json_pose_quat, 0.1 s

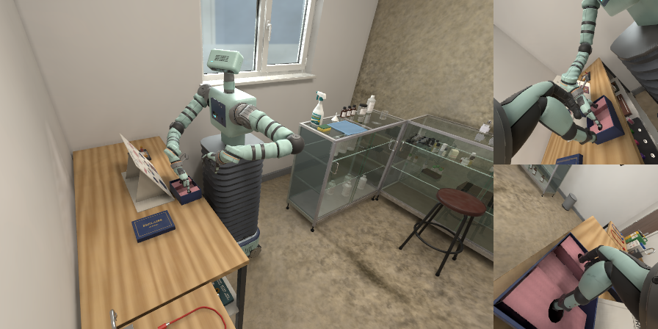R 368 166 50, -1 0 -100, -5 100 0, 53, tips 13 -4 104, 12 87 104, 5 36 59. L 277 309 232, 11 -32 -94, -31 89 -34, 33, tips 12 0 104, 16 -27 85, 1 -64 103. Base. Camera 698 1247 864, -48 -71 -51, -84 54 5
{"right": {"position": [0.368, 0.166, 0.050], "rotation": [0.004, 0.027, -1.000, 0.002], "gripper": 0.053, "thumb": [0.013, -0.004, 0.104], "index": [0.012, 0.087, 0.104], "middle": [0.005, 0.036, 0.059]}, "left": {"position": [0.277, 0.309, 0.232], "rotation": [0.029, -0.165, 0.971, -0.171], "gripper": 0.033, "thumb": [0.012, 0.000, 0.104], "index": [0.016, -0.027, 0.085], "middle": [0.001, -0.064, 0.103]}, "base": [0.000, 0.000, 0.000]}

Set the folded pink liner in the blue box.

{"right": {"position": [0.368, 0.165, 0.037], "rotation": [0.007, 0.028, -1.000, 0.004], "gripper": 0.038, "thumb": [0.013, 0.002, 0.105], "index": [0.013, 0.081, 0.106]}, "left": {"thumb": [0.013, 0.000, 0.105], "middle": [0.001, -0.063, 0.103]}}
